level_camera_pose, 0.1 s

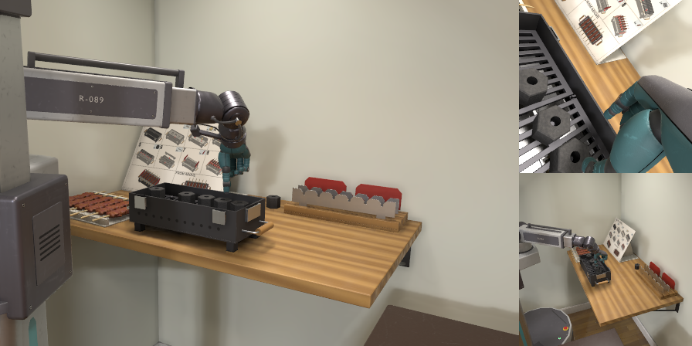R -74 290 1240, 0 100 -2, 2 2 100, 32, tips 15 13 122, 15 83 123, 6 36 87, -9 31 78, -18 32 70. Base. Camera 427, 1 20 98, 100 -3 0
R481572560500600498502502600032t500500500i500500500m500500500r500500500l500500500 B500500500

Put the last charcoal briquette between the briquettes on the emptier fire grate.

R486572570500600498515502599032i500499500r500499499
